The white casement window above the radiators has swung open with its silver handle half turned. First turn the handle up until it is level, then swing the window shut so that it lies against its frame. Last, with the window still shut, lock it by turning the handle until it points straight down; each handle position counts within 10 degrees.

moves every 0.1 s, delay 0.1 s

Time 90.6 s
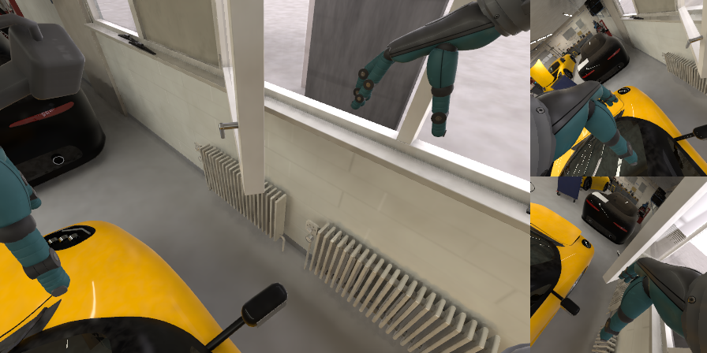C542 R548541332500600499428500569096t515488623i521606624m504606625r487607622e631552296 L448546282500600500572500431096t515512623i521394624m504394625r487393622e419524190 E454542

hold
Lm500502500
Li498500500m500519499r500511501
Li496500500m500544485r500542494
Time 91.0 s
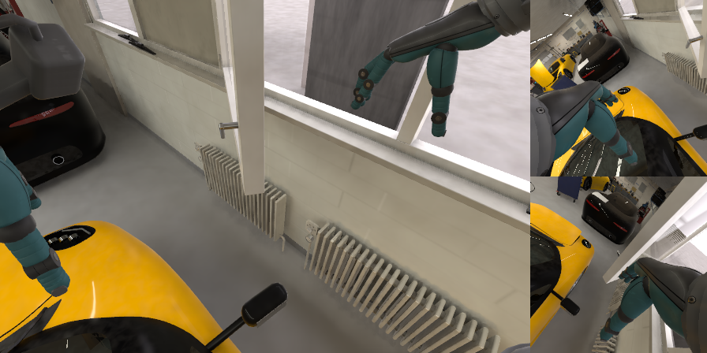C542 R548541332500600500428500569096t515488623i521606624m504606625r487607622e631552296 L448546282500600500572500431096t515512623i521394624m504396625r487394622e419524190 E454542

Li495500500m501554462r502563467
Lm502540457r503550448
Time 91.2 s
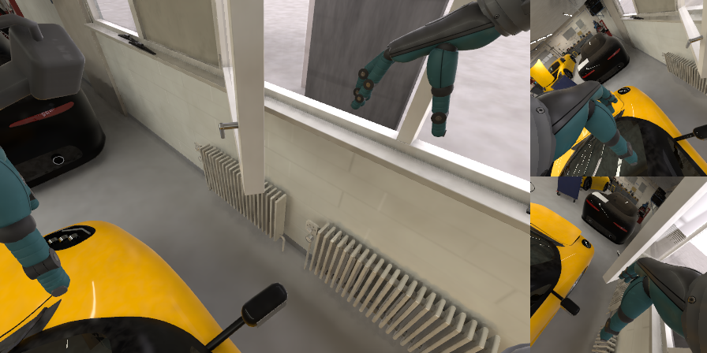C542 R548541332500600500428500569096t515488623i521606624m504606625r487607622e631552296 L448546282500600500572500431085t515512623i518395624m504429617r487424620e419524190 E454542

Li498500500m502517470r502522457
Lm501504488r501502478
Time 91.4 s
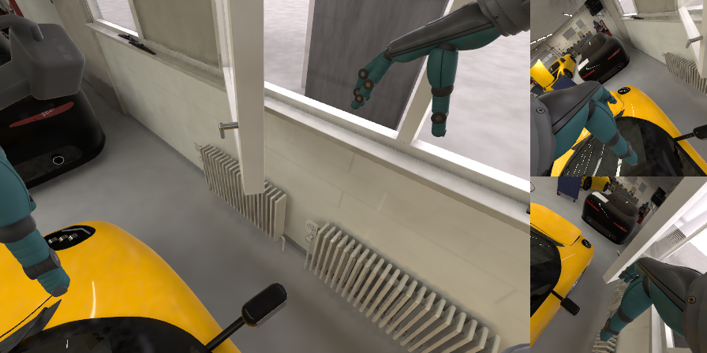C542 R548541332500600500428500569096t515488623i521606624m504606625r487607622e631552296 L448546282499600500572500431071t515512623i516396624m506456581r490461574e419524190 E454542

Lm500501494r500500492
Lt500499500i500501500m500500495r500499496
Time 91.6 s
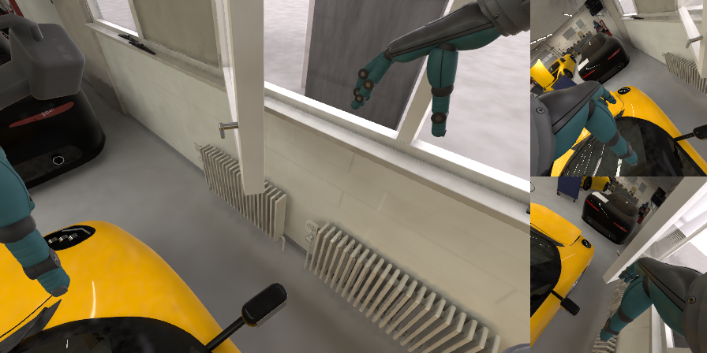C542 R548541332500600500428500569096t515488623i521606624m504606625r487607622e631552296 L448546282499600500572500431072t515512623i515395624m506456578r490460569e419524190 E454542

L497501496500498499500t500488501i500511501r500500498
L493503491500495496500t500485501i500513501
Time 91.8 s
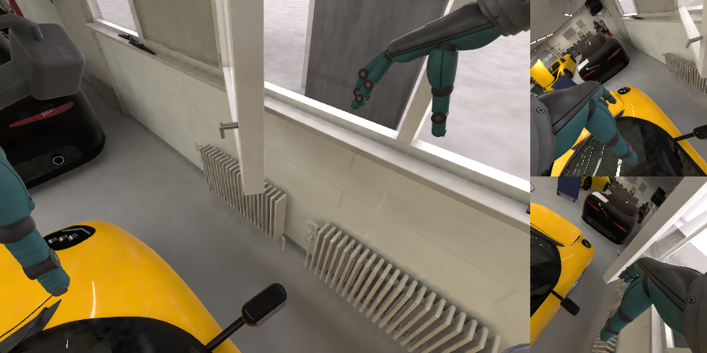C542 R548541332500600500428500569096t515488623i521606624m504606625r487607622e631552296 L448546282500600500572500431070t515511623i515396624m506457575r490460566e419524190 E454542

L487505484501492494500t500485501i500515501
L483507479501490492500t500494500i500503500
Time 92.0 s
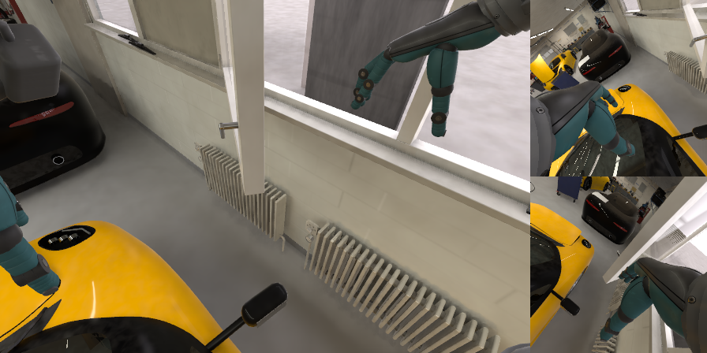C542 R548541332500600500428500569096t515488623i521606624m504606625r487607622e631552296 L446547280503600500575498434053t515499624i515407625m506457574r490460566e418524189 E454542

L479508474501487490500t500486500i500515500m500500499r500500499
L477509471501485488500t500495500i500505500m500500501r500500501
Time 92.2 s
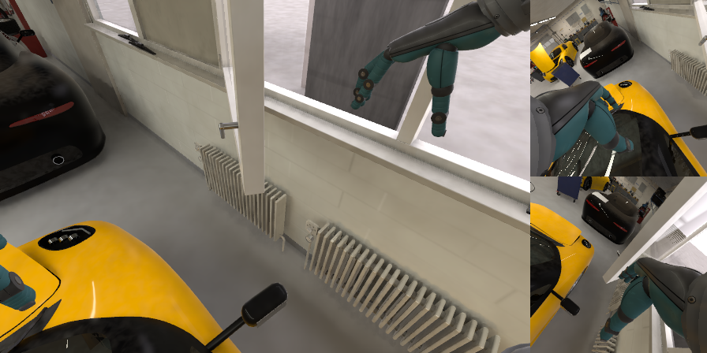C542 R548541332500600500428500569096t515488623i521606624m504606625r487607622e631552296 L441549274511599502581493442043t515493624i515413625m506456574r490460566e414528182 E454542

L475510468500484487500t501481499i501518499m500500499r500500499
L475510467500484488500t500502500i500497500m500500501r500500501
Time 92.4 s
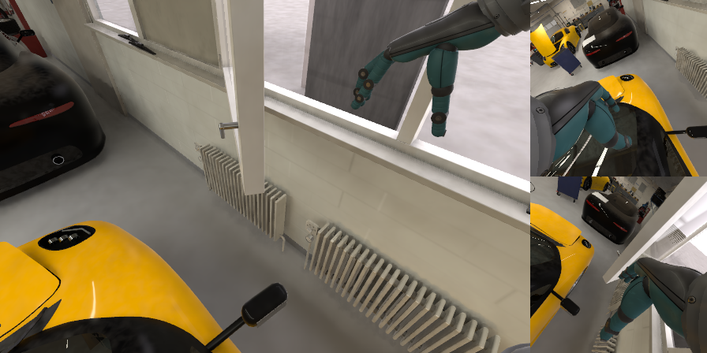C542 R548541332500600499428500569096t515488623i521606624m504606625r487607622e631552296 L438551269517598504585487449036t515488625i515419625m506457574r490460566e412529179 E454542

L475510468501484488500
L475510468501485488500
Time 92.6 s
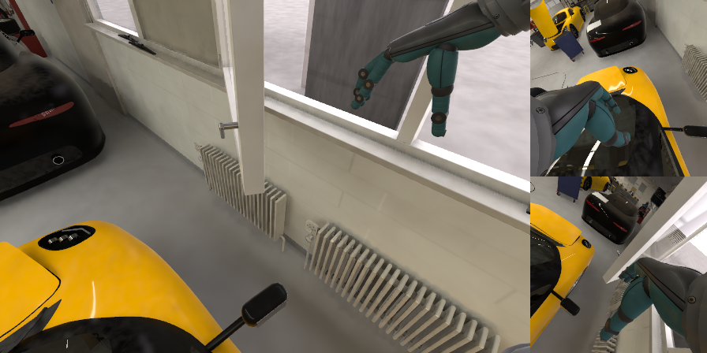C542 R548541332500600499428500569096t515488623i521606624m504606625r487607622e631552296 L433553262525597507589480459031t516484624i516421625m506457574r490460566e408533172 E454542

L475510468501485487500e491516463
L475511468500484488500
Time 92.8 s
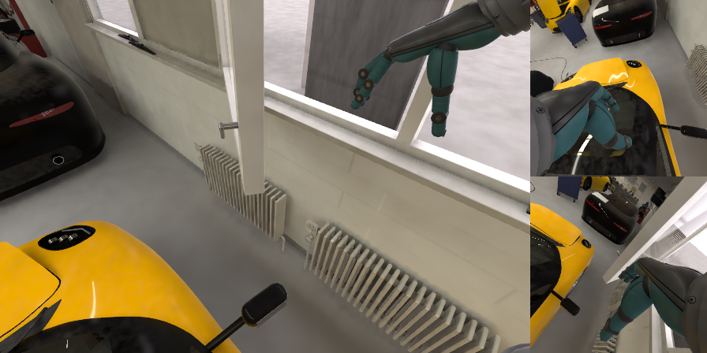C542 R548541332500600499428500569096t515488623i521606624m504606625r487607622e631552296 L428555256532594512591472469039t515490625i515416625m506457575r490460566e406536165 E454542

L475511467500484488500
L475511467501484488500
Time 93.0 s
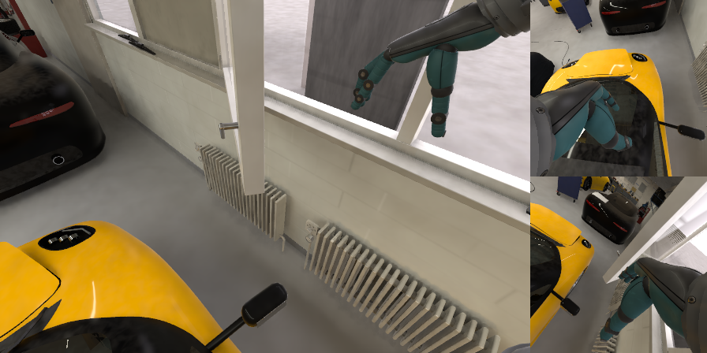C542 R548542332500600499428500569096t515488623i521606624m504606625r487607622e631552296 L423557249539591516591465479039t515490624i515416625m506457575r490460566e404540157 E454542

L476510467501484488500
L476510468501484488500
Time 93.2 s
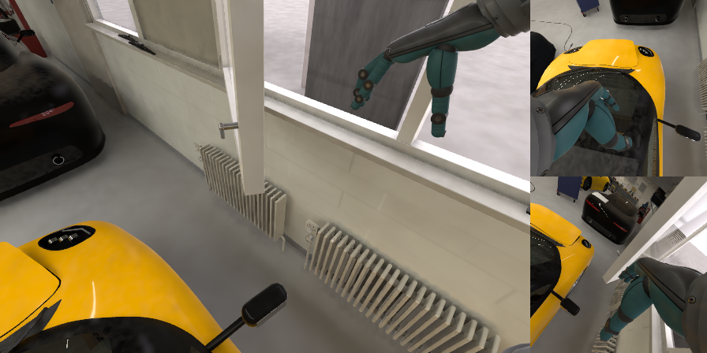C542 R548542332500600500428500569096t515488623i521606624m504606625r487607622e631552296 L418559242545587522590457489039t515490624i515416625m506457575r490460567e404544149 E454542

L476511468501485487500
L476511467501485488500
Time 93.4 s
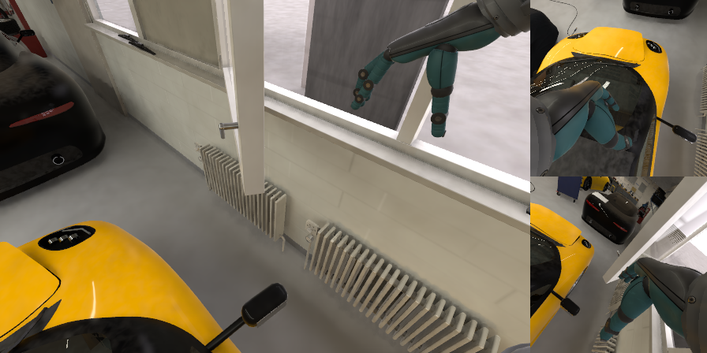C542 R548542332500600500428500569096t515488623i521606624m504606625r487607622e631552296 L414561236549582529586449499039t515490624i515416625m506457575r490460567e404548142 E454542

L476511467500484488500
L476510467500484488500
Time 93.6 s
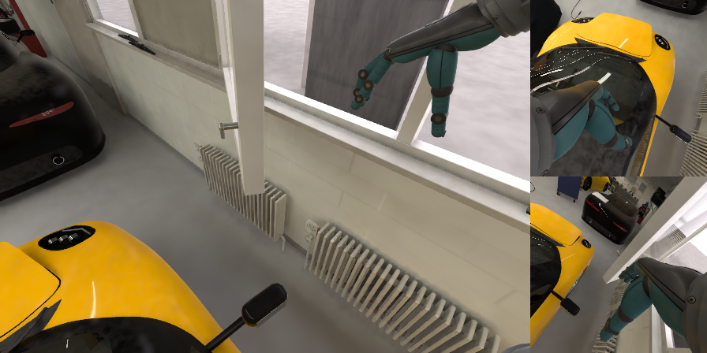C542 R548542332500600500428500569096t515488623i521606624m504606625r487607622e631552296 L408564227553576536579440510039t515490624i515416625m506457575r490460567e405555132 E454542

L476511468501484488500
L476511467501485488500
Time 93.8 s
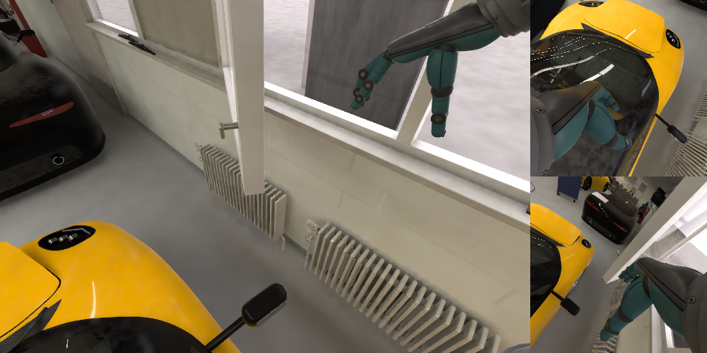C542 R548541332500600500428500569096t515488623i521606624m504606625r487607622e631552296 L404565223555573541574435517039t515490624i515416625m506457575r490460567e406557129 E454542

L476511467501485488500
L477511467501484487500
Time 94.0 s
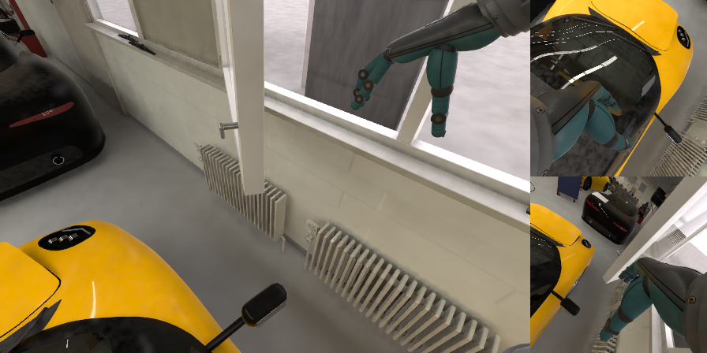C542 R548541332500600500428500569096t515488623i521606624m504606625r487607622e631552296 L398568214556566550563427525039t515490624i515416625m506457575r490460567e410562120 E454542

L477511468501484488500
L477511468501484488500
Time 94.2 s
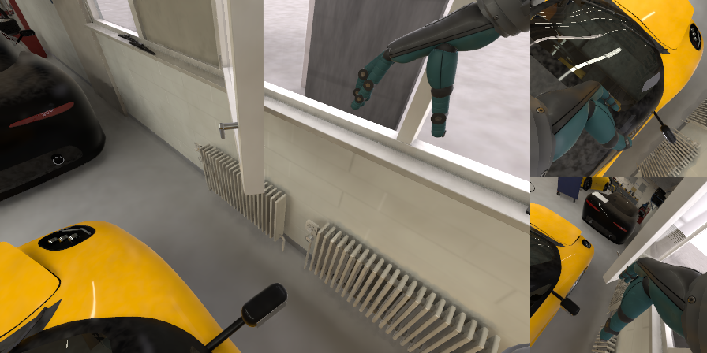C542 R548542332500600500428500569096t515488623i521606624m504606625r487607622e631552296 L395570209556561556555422530039t515490624i515416625m506457575r490460567e412564118 E454542

L477511467501485488500
L477511467501484488500
